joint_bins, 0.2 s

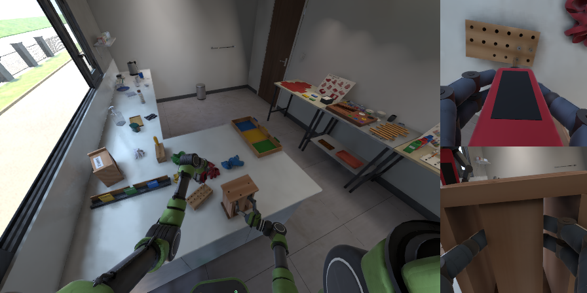R joints 22 -11 76 94 -82 -25, 512 -181 1003, 95 32 0, 32 -95 0, 53, tips 0 -34 144, 12 36 146, -12 36 146. L joints -14 26 75 20 -68 147, 659 45 1047, -1 1 -100, 72 -70 -1, 35, tips 0 27 144, 12 -26 146, -12 -24 146. Torso joints 816. Base. Head -6 43. Camera 116 -9 1827, 72 -7 -69, -10 -99 0

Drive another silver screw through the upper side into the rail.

128 128 128 128 128 128 77 128 128 128 128 128 128 128 128 128 130 134 119 149 111 87 41 128 128 128 128 128 128 128 128 128 128 128 128 128 128 128
